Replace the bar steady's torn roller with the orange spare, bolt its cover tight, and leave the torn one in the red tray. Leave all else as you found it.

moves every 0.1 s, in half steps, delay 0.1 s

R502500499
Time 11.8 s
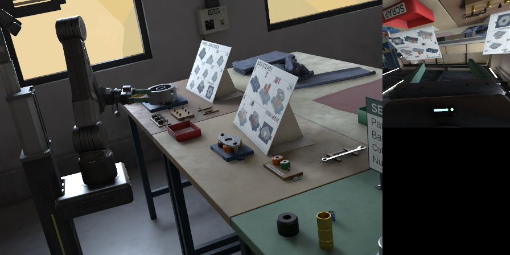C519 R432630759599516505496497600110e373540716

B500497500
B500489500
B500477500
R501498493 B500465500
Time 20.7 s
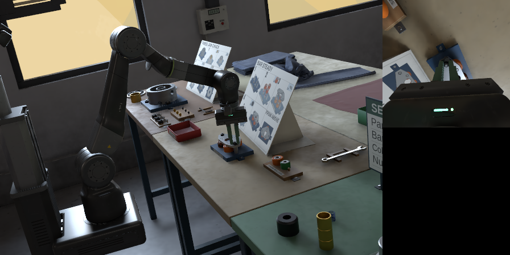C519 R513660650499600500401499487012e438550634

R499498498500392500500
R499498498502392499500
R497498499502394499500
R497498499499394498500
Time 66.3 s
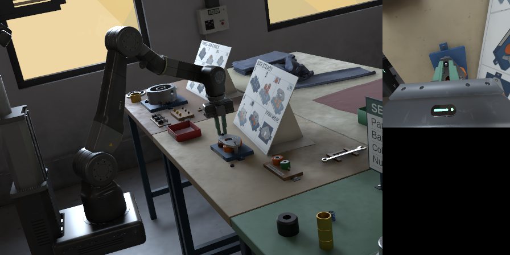C519 R503659677500600500596500529012e433550644

R499498498500392500500
R499498498500392500500
R499498498500392500500
R499498498500392500500
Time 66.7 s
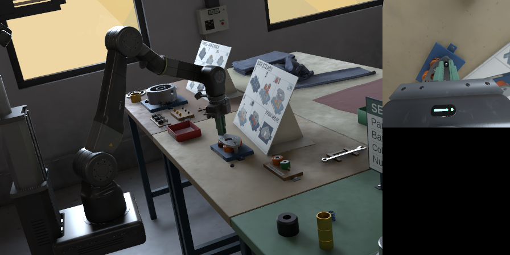C519 R503659677500600500545500589012e433550644

R499498498500398500510
R499498498500436500500
hold
hold
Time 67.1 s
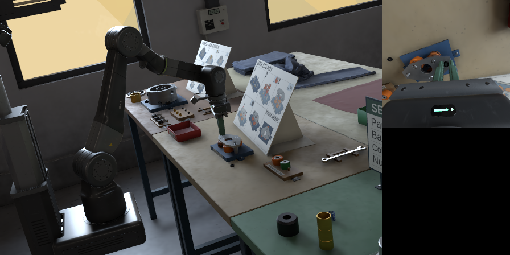C519 R503659677500600500488500599013e433550644

R496500497500500500500
R496500497
R497498499502508499500
R499498498502544499500
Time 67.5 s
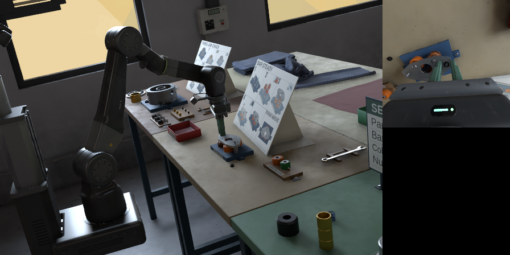C519 R503659677500600500490500600022e433550644

R499498498500584500500
R499498498500604500500
R497498499500608500500
R497498499500608500500
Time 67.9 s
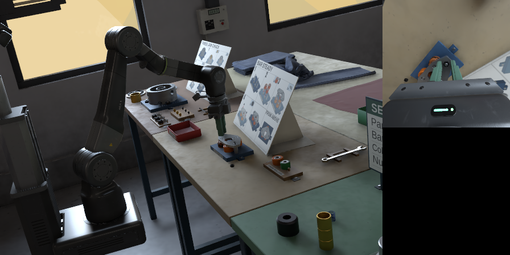C519 R503659677500600500548500588022e433550644

R499498498500608500500
R499498498500608500500
R499498498500608500500
R497500499500608500500
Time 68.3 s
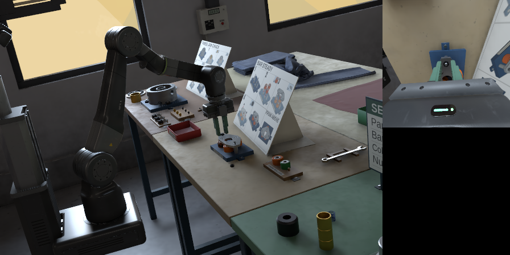C519 R503659677500600500596500526022e433550644

R497500499500610500500
R497498499500608500500
R499498498500608500500
R499498498500608500500
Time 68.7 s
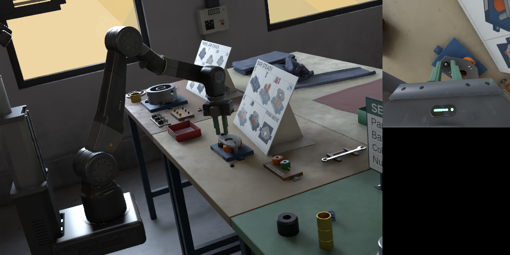C519 R503659677500600500586500449022e433550644

R498498496500608500500
R496498497500608500500
R497498499502608499500
R499498498502608499500
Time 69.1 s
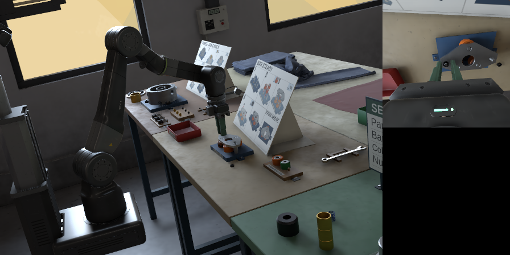C519 R503659677500600500522500402022e433550644

R499498498500608500500
R499498498500608500500
R497500499500608500500
R497498499500608500500
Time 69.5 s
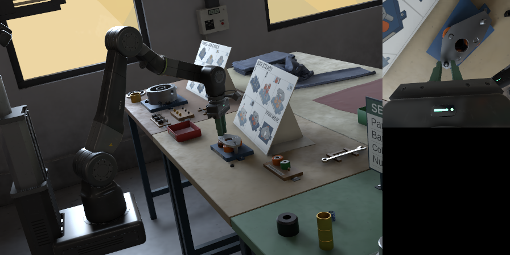C519 R503659677500600500445500416022e433550644

R497498499500608500500
R499498498500608500500
R499500498500608500500
R499498498500608500500
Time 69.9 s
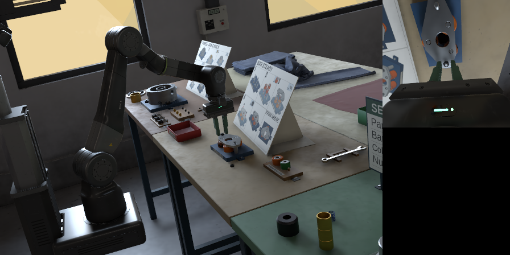C519 R503659677499600500402499482022e433551644

R497498499501602497500
R496498497501564497500
R496498497500522500500
hold
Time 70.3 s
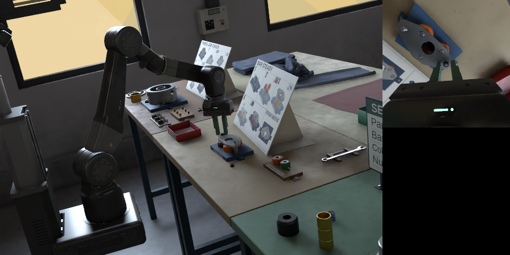C519 R503659677500600500408500539022e432550644

R500500500500500500478
R499498498
hold
hold
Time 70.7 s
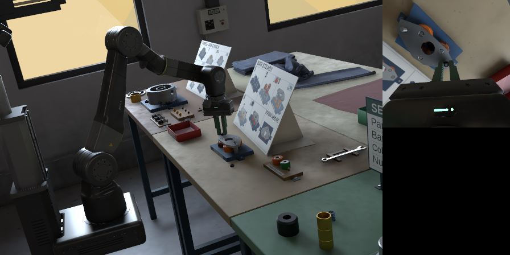C519 R503659677500600500408500539012e433550644

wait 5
R498496496
hold
hold
R498496496500456500500
R498496496500410500500
R498496496500392500500
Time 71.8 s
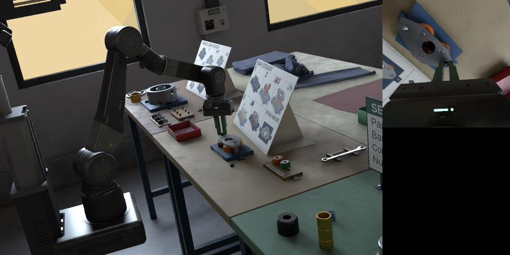C519 R503659677500600500402500518012e433550644

R498496496500392500500
R498496496500392500500
R500496496500390500500
R500496496500390500500
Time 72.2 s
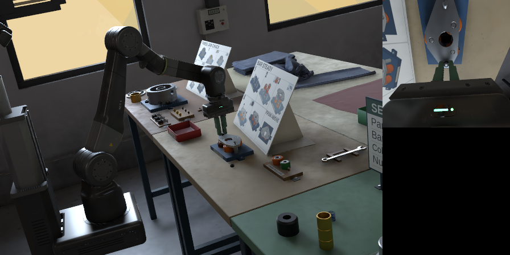C519 R503659677500600500418500443012e433550644

R500496496500390500500
R498496496499390498500
R498496496499390498500
R498496496500390500500
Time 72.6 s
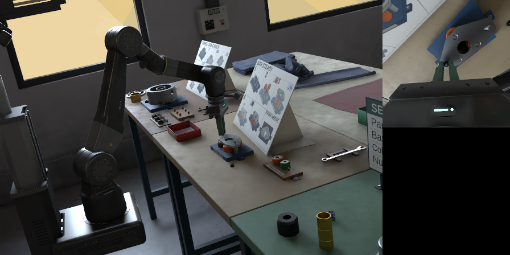C519 R503659677500600500485500401012e432550644

R500496496498392501500
R500496496500392500500
R500496496500390500500
R498496496499390498500
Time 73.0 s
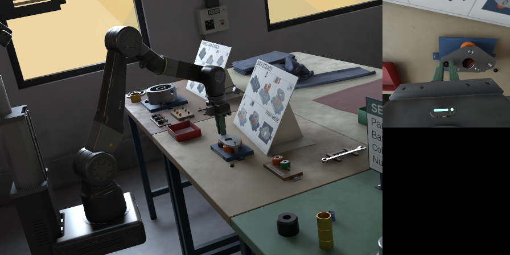C519 R503659677500600500552500415012e433550644

R498496496499390498500
R498496496500390500500
R498496496500390500500
R498496496500390500500
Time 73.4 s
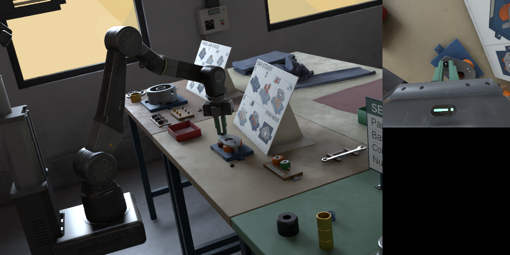C519 R503659677500600501598500479012e432550644

R498496496499392498500
R498496496499392498500
R498496496500390500500
R498496496500390500500
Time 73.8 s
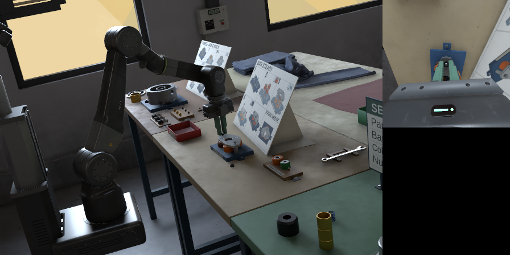C519 R503659677500600500583500556012e432550644

R498496496500390500500
R498496496500390500500
R498496496499398498510
R498496496499436498500
